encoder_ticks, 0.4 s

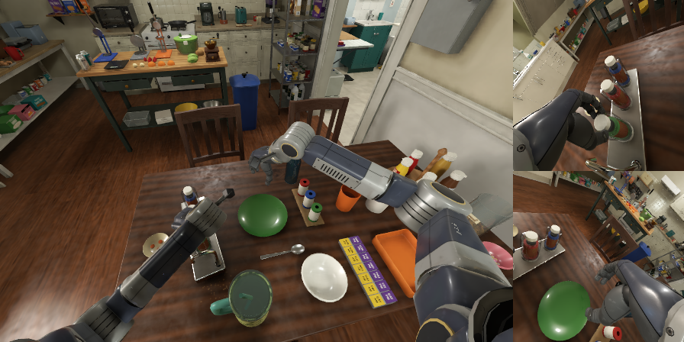R joints 30 72 -78 86 58 -65 23, 573 -52 289, 0 0 -100, 85 53 0, 55, tips 15 12 124, 24 82 126, 6 82 125, -10 40 66, -21 39 60. L joints 34 29 -74 104 -10 -111 85, 447 168 178, 0 0 -100, -64 -77 0, 29, tips 15 -24 124, 26 -68 126, 4 -69 125, -10 -43 56, -22 -42 51. Torso joints 664. Base. Camera 116 -6 777, 70 -5 -71, -7 -100 0
2389,2872,1158,3026,2703,1304,2305,55,15,12,124,24,82,126,6,82,125,-10,40,66,-21,39,60,2433,2378,1206,3227,1934,782,3015,29,15,-24,124,26,-68,126,4,-69,125,-10,-43,56,-22,-42,51,664,0,0,2048

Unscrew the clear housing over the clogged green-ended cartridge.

2389,2871,1158,3025,2704,1305,2304,55,15,12,124,24,82,126,7,83,125,-10,40,66,-21,39,59,2808,2431,951,3346,2146,1135,2564,45,15,-17,125,24,-76,126,6,-76,125,-10,-41,64,-21,-40,57,664,0,0,2048
